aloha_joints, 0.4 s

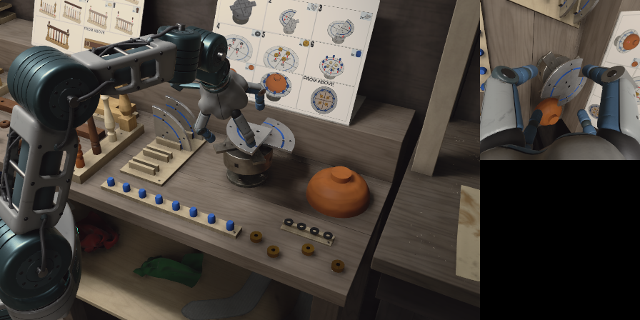R joints 65 -93 17 88 -15 45 29, 556 152 203, 34 38 -86, 90 12 41, 112, tips 0 -66 158, 66 0 158, 0 66 158, -66 0 158. Torso joints 573. Base. Camera 307 -744 786, 22 77 -60, 96 -28 0
[1.136, -1.626, 0.295, 1.532, -0.260, 0.793, 0.514, 0.70, 0.000, -0.066, 0.158, 0.066, 0.000, 0.158, 0.000, 0.066, 0.158, -0.066, 0.000, 0.158, 0.573, 0.000, 0.000, 0.000]

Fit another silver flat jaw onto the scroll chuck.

[0.883, -1.431, 0.413, 1.264, -0.239, 1.188, -0.084, 0.70, 0.000, -0.066, 0.158, 0.066, 0.000, 0.158, 0.000, 0.066, 0.158, -0.066, 0.000, 0.157, 0.573, 0.000, 0.000, 0.000]
